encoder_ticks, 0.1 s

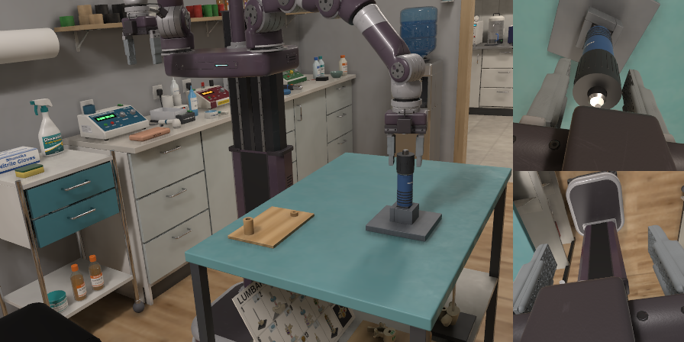R joints -23 5 14 118 0 42 23, 344 -66 444, 0 0 -100, 0 -100 0, 94. L joints 69 74 13 48 0 45 -59, 250 685 176, 0 0 -100, 18 -98 0, 54. Torso joints 976. Base. Camera 1405 1013 537, -79 -53 -30, -53 84 -7
1785,2110,2207,3396,2049,2527,2310,94,2833,2889,2192,2598,2048,2559,1381,54,976,0,0,2048

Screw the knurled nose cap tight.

1786,2109,2207,3396,2049,2527,2310,94,2834,2887,2194,2600,2048,2559,1694,54,976,0,0,2048
